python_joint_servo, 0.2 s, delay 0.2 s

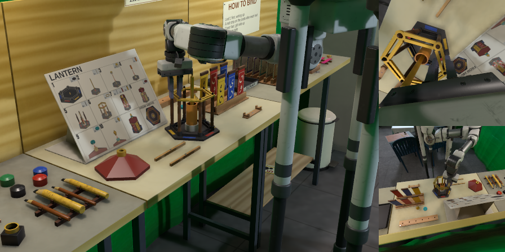R joints -97 101 91 121 -99 -84 -13, 572 245 148, 0 0 -100, 18 98 0, 18. Torso joints 675. Base. Camera -784 1062 677, 78 -50 -38, -54 -84 0
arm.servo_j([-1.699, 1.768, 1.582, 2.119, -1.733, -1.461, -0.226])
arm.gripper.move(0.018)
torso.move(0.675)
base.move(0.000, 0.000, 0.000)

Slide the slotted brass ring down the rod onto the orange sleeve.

arm.servo_j([-1.698, 1.772, 1.593, 2.116, -1.737, -1.449, -0.221])
arm.gripper.move(0.000)
